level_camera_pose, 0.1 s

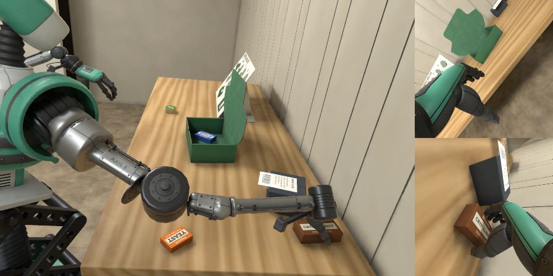R 353 560 640, 53 84 8, -14 -1 99, 75, tips 15 2 125, 21 92 126, 4 92 125, -12 93 122, -28 94 108. L -401 446 1201, 25 95 16, -95 21 24, 95, tips 15 9 124, 21 -100 126, 4 -103 125, -12 -103 122, -27 -100 105. Base. Camera 589, 4 44 90, 100 -9 0
R588640410553584508486499599075t500500500i500500500m500500500r500500500l500500500 L400611550525595516405521524095t500500500i500500500m500500500r500500500l500500500 B500500500

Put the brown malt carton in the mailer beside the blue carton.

R588642410553584508485500599076m501501500 L400612550525595516405521524095t499500500i500498499m500499500r500499500l499497499
